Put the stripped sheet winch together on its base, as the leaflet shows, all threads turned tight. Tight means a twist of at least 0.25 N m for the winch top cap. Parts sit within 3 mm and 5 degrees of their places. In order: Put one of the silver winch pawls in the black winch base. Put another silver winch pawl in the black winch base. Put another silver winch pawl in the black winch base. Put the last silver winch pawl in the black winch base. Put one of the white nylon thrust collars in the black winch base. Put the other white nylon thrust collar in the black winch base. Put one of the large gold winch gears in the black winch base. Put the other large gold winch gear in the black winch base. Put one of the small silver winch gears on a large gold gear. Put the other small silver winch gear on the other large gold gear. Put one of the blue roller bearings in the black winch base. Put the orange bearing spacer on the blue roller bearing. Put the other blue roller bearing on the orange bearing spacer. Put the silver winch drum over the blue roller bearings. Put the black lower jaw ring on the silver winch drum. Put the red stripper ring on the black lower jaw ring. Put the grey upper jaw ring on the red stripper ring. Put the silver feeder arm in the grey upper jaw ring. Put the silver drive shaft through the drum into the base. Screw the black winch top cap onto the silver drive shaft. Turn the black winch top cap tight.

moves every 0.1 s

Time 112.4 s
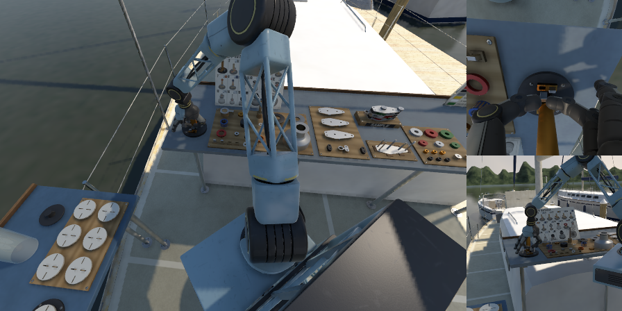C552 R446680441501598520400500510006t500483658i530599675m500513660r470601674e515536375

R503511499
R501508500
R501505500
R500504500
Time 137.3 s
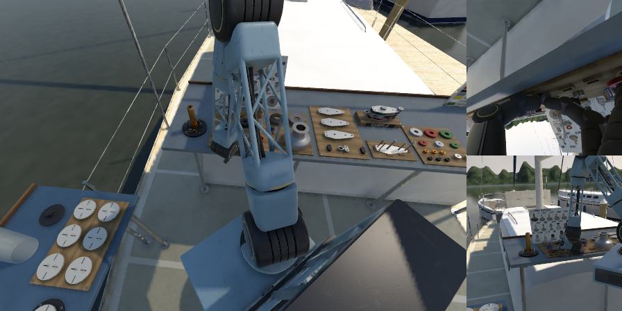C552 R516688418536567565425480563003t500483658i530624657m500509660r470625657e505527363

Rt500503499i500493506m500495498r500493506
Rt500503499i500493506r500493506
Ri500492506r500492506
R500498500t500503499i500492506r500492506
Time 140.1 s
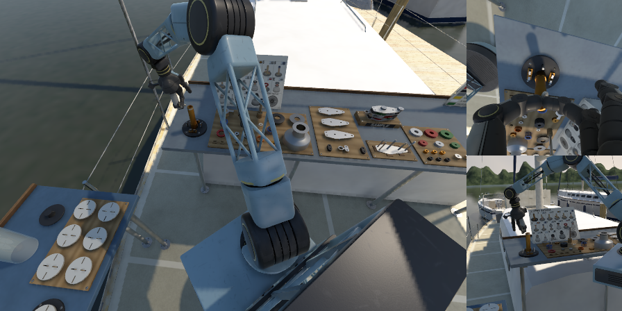C552 R435652453521598505495496600000t500485658i530600674m500506659r470600674e493538372

R499545502500504504500e501516516
R501546500e498516514
R500542499
R500534499
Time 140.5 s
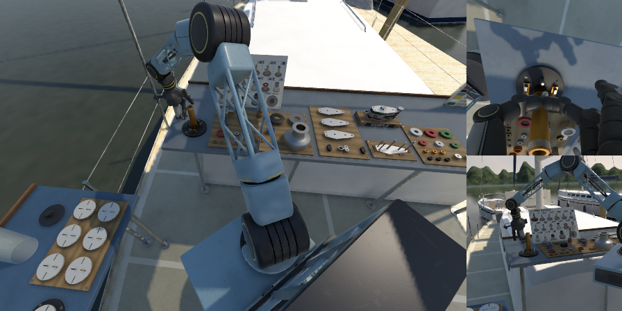C552 R435671454518598504499496600000t500485658i530600674m500506659r470600674e492546378

R501524499
R501512500
hold
hold
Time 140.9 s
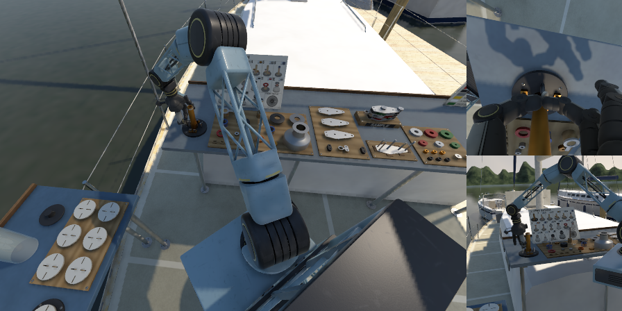C552 R435678454518598505499495600000t500485658i530600674m500506659r470600674e490548380

R500498500
R500496500
R500495500
R500494499
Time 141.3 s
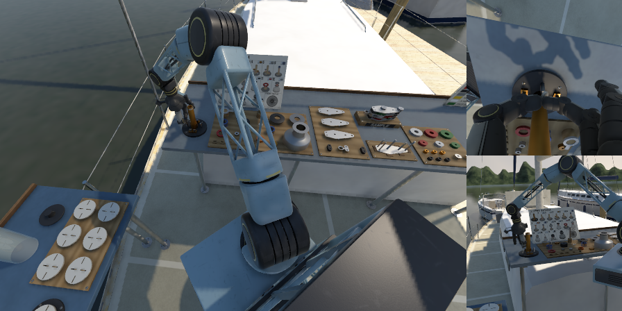C552 R435677454518598505499495600000t500485658i530600674m500506659r470600674e490548380

R495495498
R490497496501500500500
R481505493504499500500
R475512490507499501500
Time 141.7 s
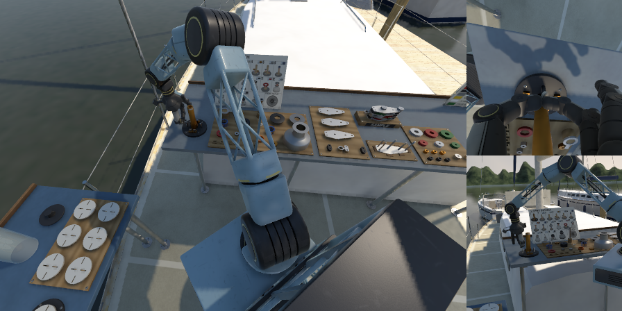C552 R430676452518598507498493600000t500485658i530600674m500506659r470600674e488547378

R473518489509498501500
R476521490509498500500e478502491
R482520492507499500500e481505495
R488518495504499500500
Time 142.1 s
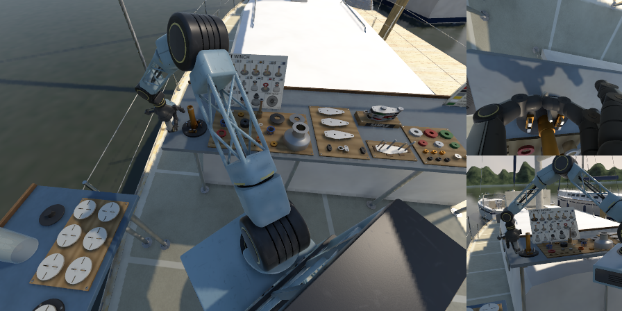C552 R420685448517597519496481598000t500485658i530600674m500506659r470600674e479548375

R494513498
R498508499
R501504500
R501503500
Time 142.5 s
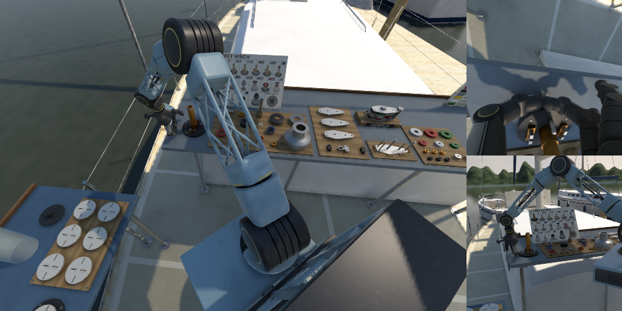C552 R419689448517596521496480598000t500485658i530600674m500506658r470600674e476550375

hold
hold
Rm500497500
hold
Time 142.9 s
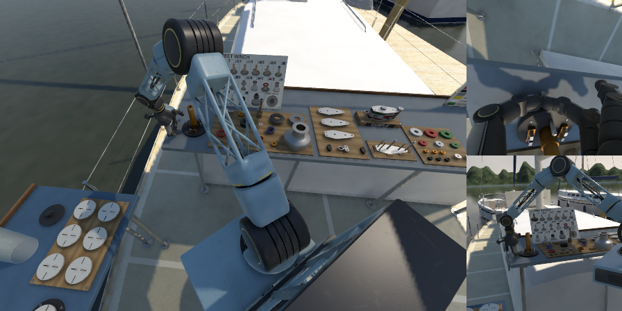C552 R419689448517596521496480598000t500484658i530600674m500506658r470600674e476550375

Rt500503499m500498500
Rt500501500m500499500
Rt500499500i500504498m500503500r500504498
Rt500496500i500514491m500508501r500514491
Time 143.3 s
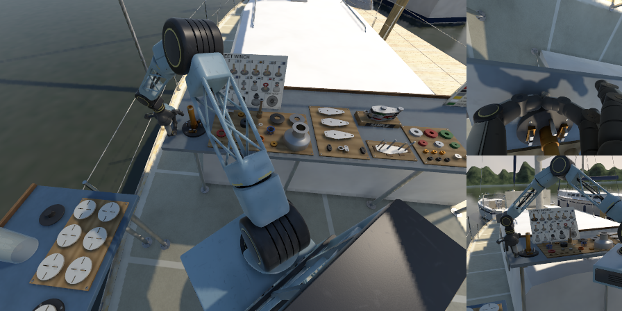C552 R419689448517596521496480598000t500484658i530601674m500506659r470601674e476550375

Rt500493499i500516490m500511501r500516490
Rt500490500i500516489m500513501r500515489
Rt500490501i500511491m500512501r500511492
Rt500494500i500507494r500508494
